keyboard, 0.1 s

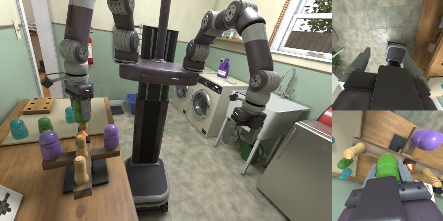R -277 320 513, 0 100 0, 83 0 -56, 55. L 316 312 456, 0 100 0, -99 0 -16, 94. Base. Camera 1351, 7 45 89, 99 -15 0

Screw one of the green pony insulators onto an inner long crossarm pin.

R> a1 w1 e8 x10
